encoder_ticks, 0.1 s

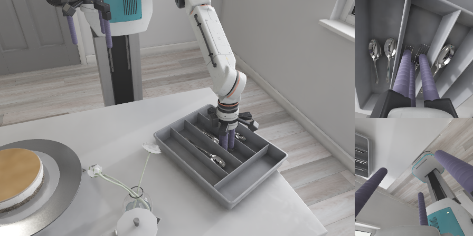R joints 156 34 42 114 112 88 -156, 491 -152 317, 0 0 -100, 0 -100 0, 116. L joints 105 -9 -8 45 25 -62 69, 825 193 24, 13 5 -99, 76 -65 7, 22. Torso joints 687. Camera 1377 -217 704, -71 29 -64, 35 94 3
3826,2430,2523,3345,3322,3047,273,116,3246,1950,1953,2559,2335,1337,2831,22,687

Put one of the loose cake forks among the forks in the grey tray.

3825,2430,2523,3345,3322,3047,273,116,3247,1950,1953,2563,2335,1339,2830,37,686
